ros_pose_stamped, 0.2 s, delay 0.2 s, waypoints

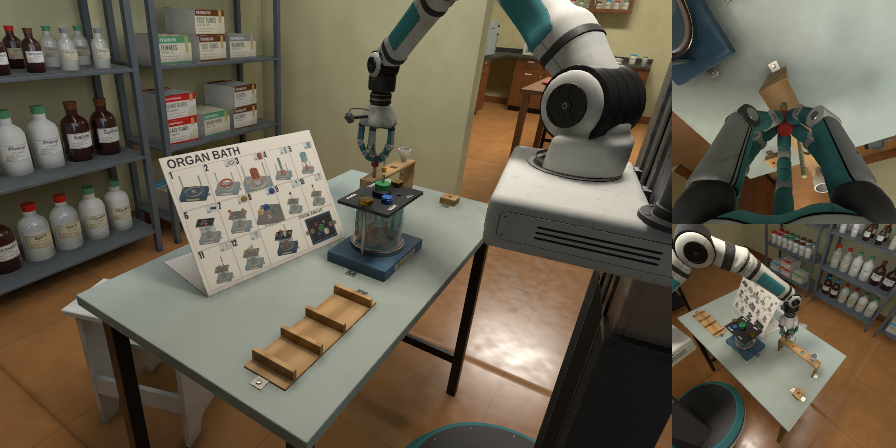R 544 -354 180, 0 0 -100, 3 -100 0, 16, tips 0 -15 146, 15 -5 147, 10 13 146, -9 13 146, -15 -5 147. Base. Camera 117 830 552, 38 -82 -43, -90 -44 5
pose: {position: {x: 0.5436, y: -0.3545, z: 0.1798}, orientation: {x: -1.000, y: -0.014, z: 0.001, w: 0.001}}
gripper: {position: 0.0161}
thumb: {thumb_x: 0.0000, thumb_y: -0.0153, thumb_z: 0.1461}
index: {index_x: 0.0154, index_y: -0.0049, index_z: 0.1466}
middle: {middle_x: 0.0096, middle_y: 0.0134, middle_z: 0.1459}
ring: {ring_x: -0.0095, ring_y: 0.0134, ring_z: 0.1463}
little: {little_x: -0.0146, little_y: -0.0051, little_z: 0.1467}
base: {forward: 0.0000, left: 0.0000, turn_left: 0.000}

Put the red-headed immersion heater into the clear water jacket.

pose: {position: {x: 0.5437, y: -0.3474, z: 0.2743}, orientation: {x: -1.000, y: -0.018, z: 0.002, w: -0.001}}
gripper: {position: 0.0017}
thumb: {thumb_x: 0.0000, thumb_y: -0.0037, thumb_z: 0.1397}
index: {index_x: -0.0029, index_y: 0.0008, index_z: 0.1353}
middle: {middle_x: -0.0009, middle_y: -0.0011, middle_z: 0.1350}
ring: {ring_x: 0.0010, ring_y: -0.0019, ring_z: 0.1352}
little: {little_x: 0.0034, little_y: 0.0019, little_z: 0.1357}
base: {forward: 0.0004, left: 0.0001, turn_left: 0.000}
